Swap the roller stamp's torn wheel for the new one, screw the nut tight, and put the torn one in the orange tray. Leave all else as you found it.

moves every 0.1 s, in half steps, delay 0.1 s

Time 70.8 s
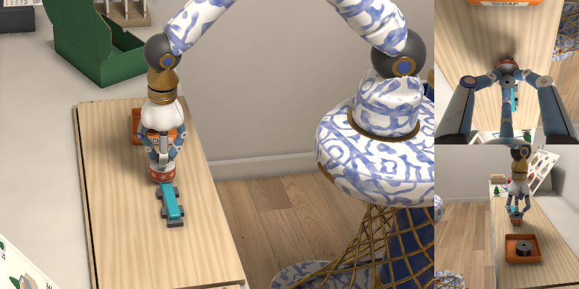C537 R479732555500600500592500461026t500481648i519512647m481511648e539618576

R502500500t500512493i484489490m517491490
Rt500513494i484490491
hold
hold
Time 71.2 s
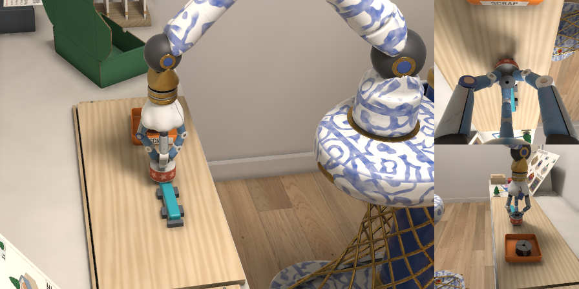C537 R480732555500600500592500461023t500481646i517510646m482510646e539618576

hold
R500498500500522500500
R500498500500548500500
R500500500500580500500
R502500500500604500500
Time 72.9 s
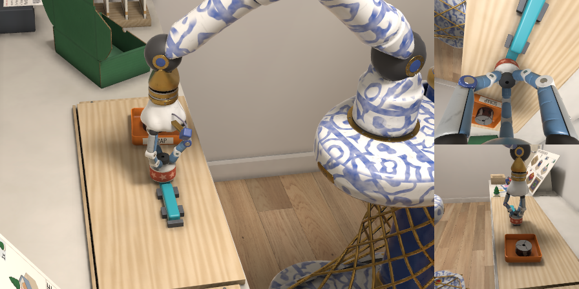C537 R480732555500600499401500517023t500481646i518510646m482510646e544620551

R498500498500620500500
R500500500502620500500
R498500500502622500500
R498500500500622502500
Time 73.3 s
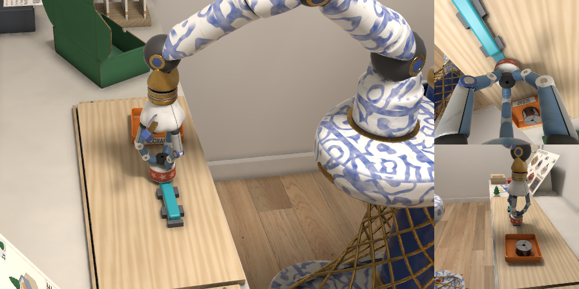C537 R480732555501600499449501586023t500481646i518510646m482510646e545624543

R498500502500620502500
R500498502500620500500i484493492m515490492
R500498500502620500500e506526461
R500500500502622500500
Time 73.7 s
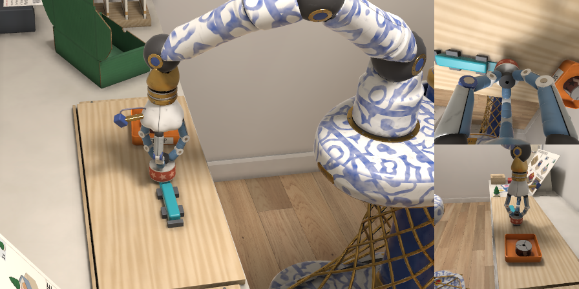C537 R479732555500600500543500590023t500481646i517510646m482510646e546628536

R500500502500620500500
R500500502500612500500t500509496i488494494m511492494
R500498502500572500500t500503498i496498498m504497498
R500498500500520500500t500499500i501500500m500501500
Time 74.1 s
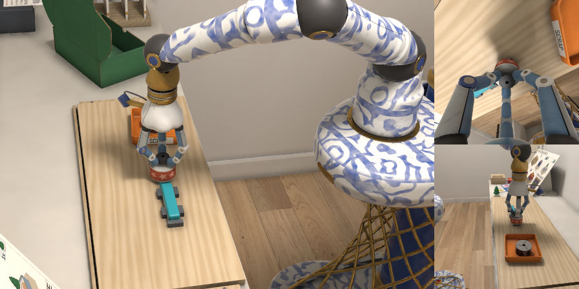C537 R479732555500600499588500548024t500481646i518510646m482510646e547632531

R500498502500454500500t500499500i501501500m499501500e501492506
R502500502500404500500t500499500i501501500m499501500
R502500502500378500500t500498500i502501500m499501500
R500498502500374500500t500494500i504502500m497503500
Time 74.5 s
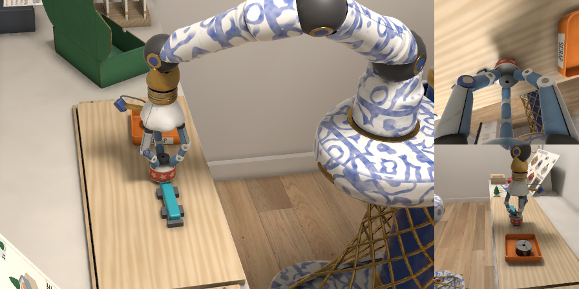C537 R480732555500600499550500587029t500478647i520512646m480511647e547629534

R500498500500376500500t500494500
R500500500500376500500t500496500
R500500500498374500500t500499500i501500500e495480533
R500500500498374500500
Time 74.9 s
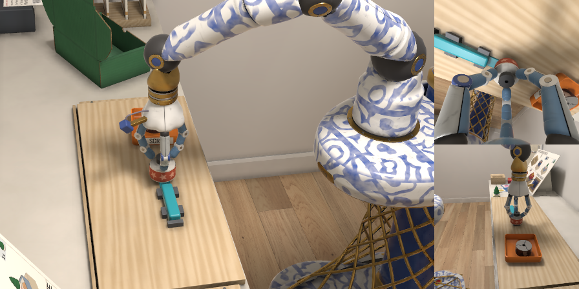C537 R480732555500600499453501588038t500473647i523514646m477513647e546624542

R500498500500376500500
R500500502500376500500
R500498502500376500500
R500500500500376500500
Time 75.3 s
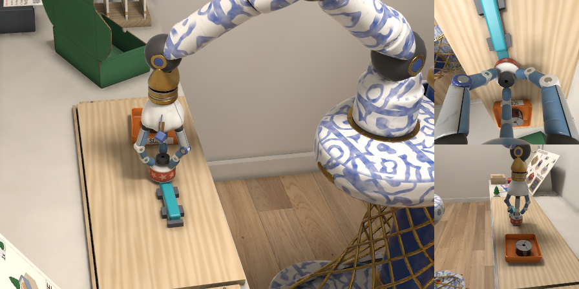C537 R480732555500600500404500529038t500473647i523513646m477514647e545621549

R500498500500376500500
R500500500500376498500
R500500500500376498500
R500500500500374500500
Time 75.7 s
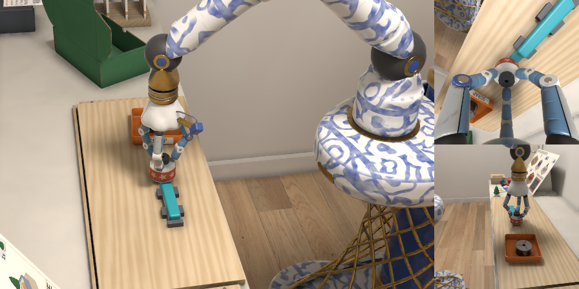C537 R480732555500600500417500444038t500473647i523513646m477514647e543619557

R500500500500376500500e495496533
R500500500500376500500
R500500500500376498500
R500498500500374498500
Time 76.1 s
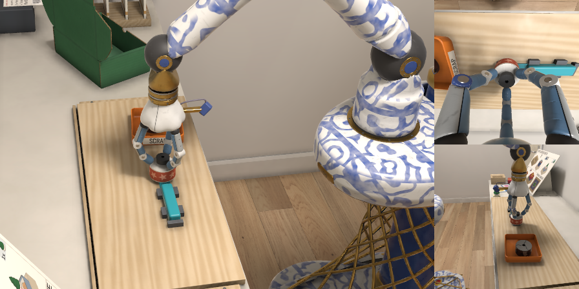C537 R480732555500600500504500400038t500473647i523513646m477514647e542618565

R500500500500376500500
R500500500498376500500t500503500i498499500m502498500
R500500500498376500500t500505500i496498500m504497500
R500500502500384500500t500505500i496498500m504497500e495502529
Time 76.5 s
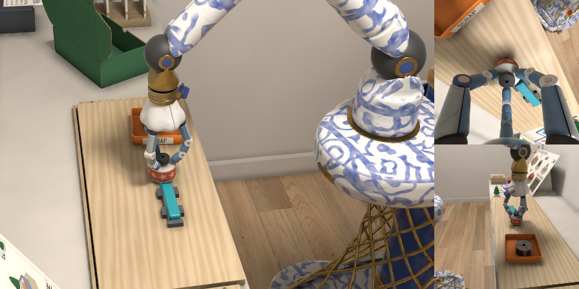C537 R480732555500600499580500440032t500477647i521512646m479512647e540618573

R500500500500424500500t500505500i496498500m505498500
R500500500500468500500t500505500i496498500m505498500
Rt500505500i500499500m501500500
Rt500503499i496497498m505498498
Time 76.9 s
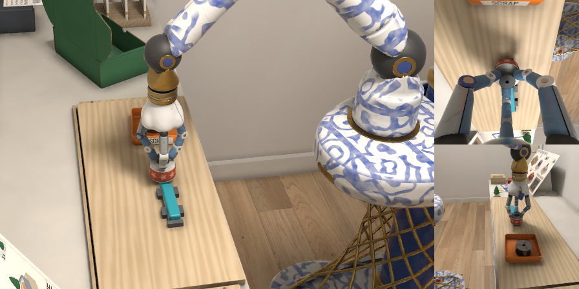C537 R480732555500600500592500461026t500481647i519512647m481511647e540618575

Rt500507496i490493495m512494494
Rt500512493i484490491m518490490
hold
Ri484490492
R500498500500504500500
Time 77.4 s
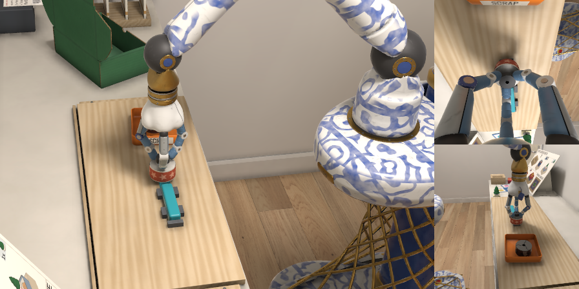C537 R480732555500600500592500461024t500481646i518511646m482510646e540618575

R500498500500522500500
R500498500500546500500
R502498502500578500500
R502498502500606500500
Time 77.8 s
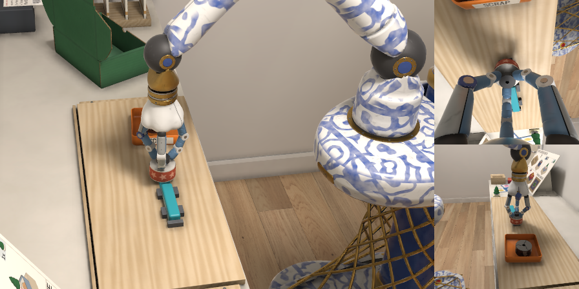C537 R480732555500600499575499434024t500481646i518510646m483510646e540618573

R500498502500618500500
R500500500500620500500t500511495i483492491m515490492
R502500500500620500500
R502498500502620500500
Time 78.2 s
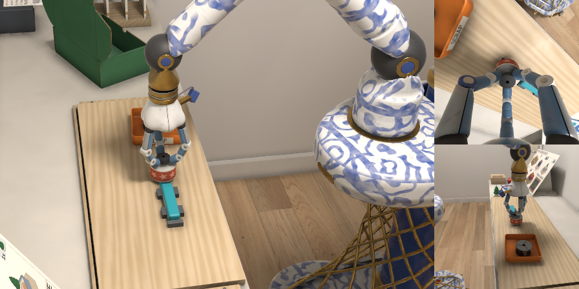C537 R480732555500600499499499400023t500481646i519510646m483510646e542618566

R502498500502620500500e508502457
R502500500500620500500
R502500500500622500500i483493492m514490492
R500500500500622500500
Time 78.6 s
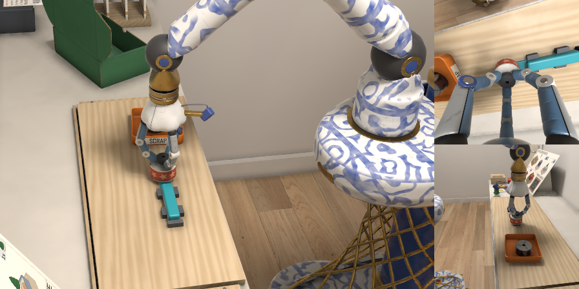C537 R480732555500600499423500436023t500481646i518510646m483510646e543618558

R500498498500620500500
R502498498500620500500
R502500498500620500500e508512457
R500500500500620500500
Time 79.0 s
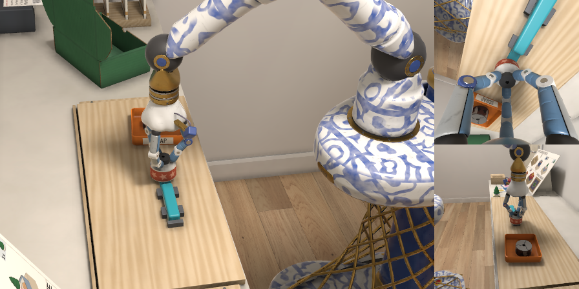C537 R480732555500600499400500506023t500481646i518510646m483510646e544620551

R500500498500620500500
R498498500502620500500
R500498500502620500500
R500500498500620500500
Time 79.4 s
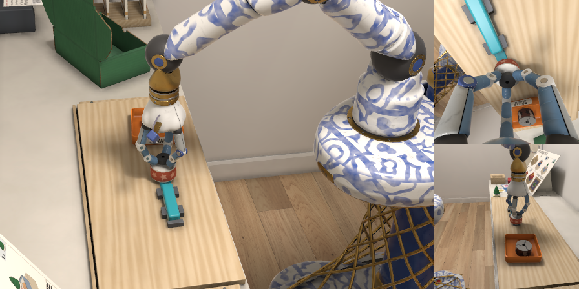C537 R480732555500600500449500586023t500481646i518510646m483510646e546623543

R500500500500620500500
R498500500500622500500
R498500500502622500500i483493492m515490492e506528459
R498498500502620500500
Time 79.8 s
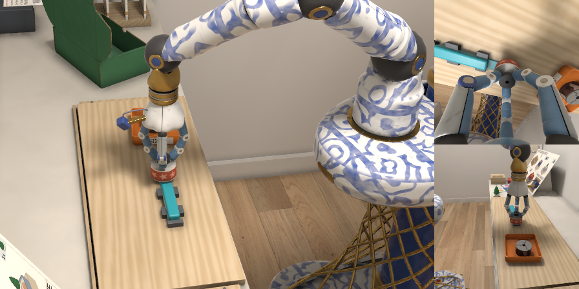C537 R480732555500600499533500594023t500481646i518510646m483510646e546628536

R498500500500620502500
R500500500500612502500t500509496i487495494m511492494
R500500500500572500500t500503499i495498498m504497498
R500498500500518500500t500499500i501500500m500501500
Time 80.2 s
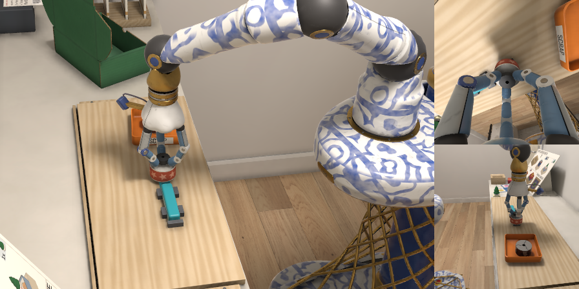C537 R480733555500600499586501551024t500481646i518511646m482510646e547633530

R500498502500454500500t500499500i501500500m499501500
R500498504500404500500t500498500i501501500m499501500e496482521
R500498502500380500500t500498500i502501500m499501500
R500500502500374500500t500496500i504502500m497502500
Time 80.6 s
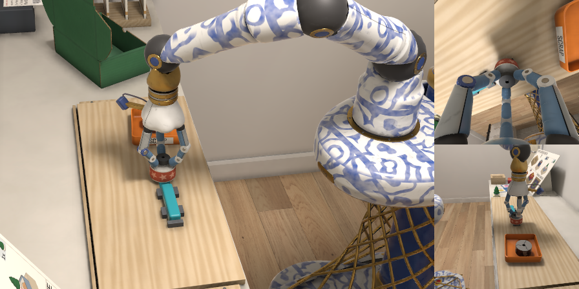C537 R480732555500600500550500587029t500478646i520512646m480511647e547629534

R500500500500374500500i503501500
R500498500500376500500t500497500
R500498500500376500500t500498500m499501500
R500500502500376500500m499501500
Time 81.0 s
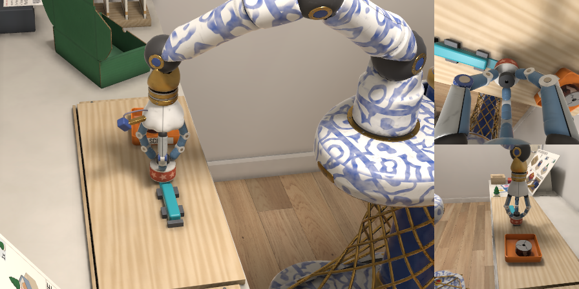C537 R480732555500600500474500596036t500474646i523513646m477513647e546624542

R498500502500376500500e493486535
R500500500500374498500i501501500
R500498500500374498500
R500498500498376500500
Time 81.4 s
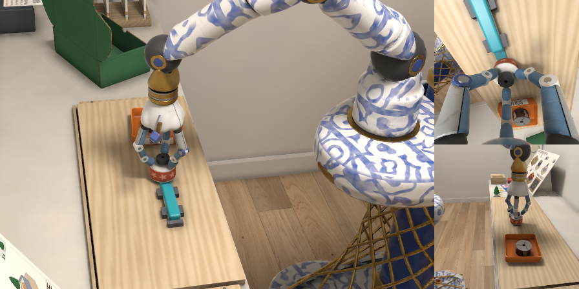C537 R480732555500600500408500539037t500474646i523513646m477513647e544621549

R500498500498376500500
R500500500500376500500
R500500500500376500500
R500500500500376500500
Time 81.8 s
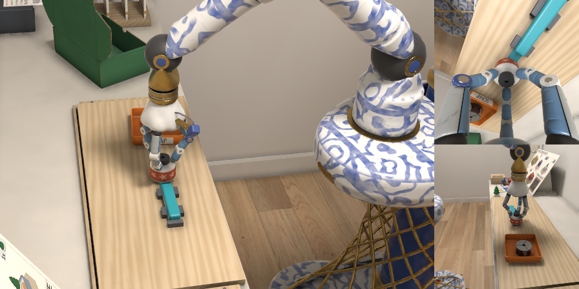C537 R480732555499600499412499453038t500474646i524514646m477513647e543619558

R500500500500376500500e493496531
R500500500500376500500
R500500500500376500500
R500500502500376500500
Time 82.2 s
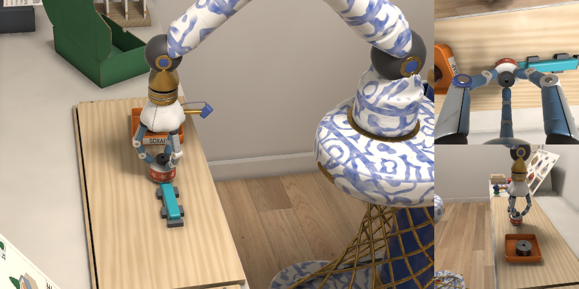C537 R480732555500600499481499402038t500474646i524514646m477513647e542618565

R500500500500376500500
R500500500500376500500t500502500i498499500m503498500
R500500500500376500500t500505500i496498500m505497500
R500498500500384500500
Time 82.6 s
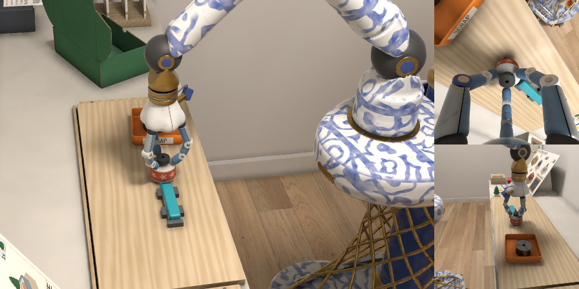C537 R480732555500600499565500424035t500475646i523513646m478513647e540618573

R500498500500424500500t500505500i496497500m505497500
R500500500500468500500t500505500i496497500m505497500
Rt500505500i496497500m501500500
Rt500502498i496497498m505498497
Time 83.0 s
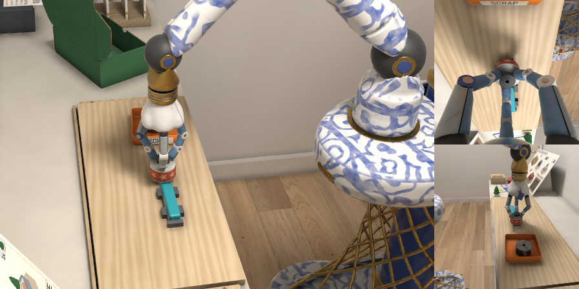C537 R480732555500600500592500461026t500480647i519512647m481510648e539618576

Rt500507496i490494495m512494494
Rt500510494i486491492m517491491
Rt500508497i489493495m513494494
hold
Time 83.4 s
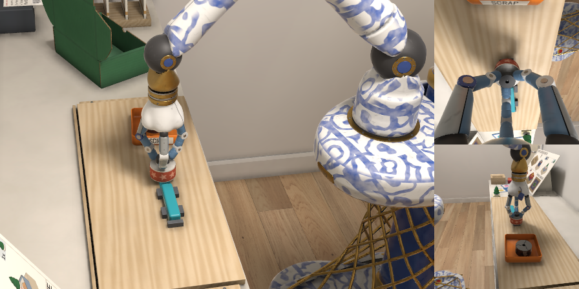C537 R480732555500600500592500461024t500481646i518511646m482509646e539618576

R500500500500504500500t500510496i487492493m515493493
R500500500500522500500t500516492i479488488m523488487e503498488
R500500502500546500500t500519490i476486485m525486484
R500500502500578500500
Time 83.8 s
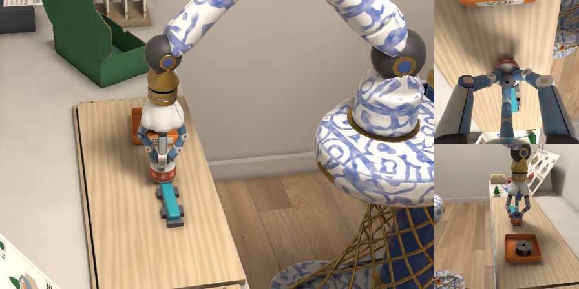C537 R480733555500600499581500441023t500482645i519510646m484510646e540618574

R500498502500604500500t500519490i474487483m525484483
R500498502500618500500t500522488i470485480m528482480
R502500502500622500500t500524486i468484477m530481477
R502500502500622500500t500525485i466483475m532480475
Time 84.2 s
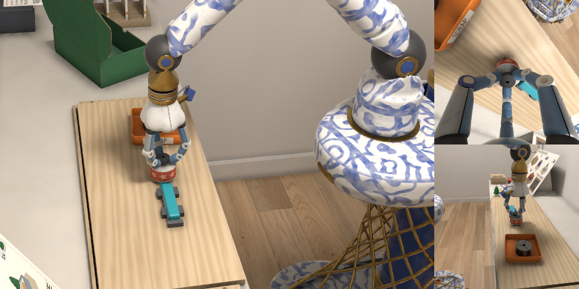C537 R480733555500600499521499402022t500482645i518510646m484510646e541618568

R502498502500620500500
R502498500500620500500e508504457
R502498500500620500500
R500498500502620500500
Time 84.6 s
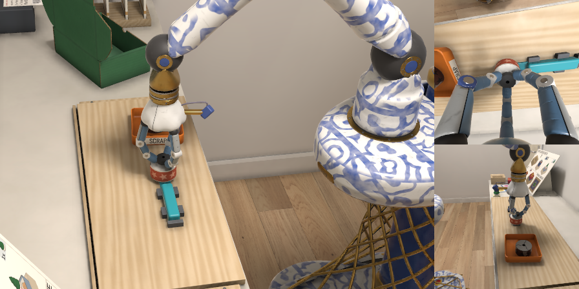C537 R480733555500600499439499421022t500482645i518510646m484510646e543618560

R500500500500620498500
R500500500500622500500
R502500500500622500500
R502498498500620500500
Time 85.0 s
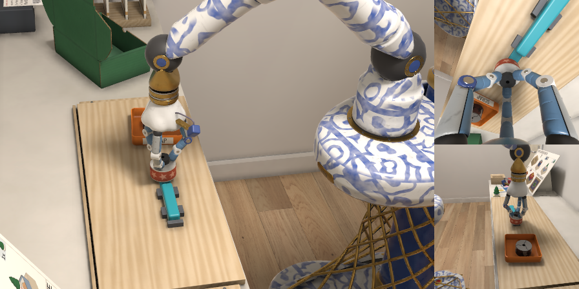C537 R480733555500600499400500496022t500482645i518510646m484510646e544620552

R500498498500620500500i466484476m531479476
R500500498500620500500
R500500498500620500500e508518457
R500500500500620500500
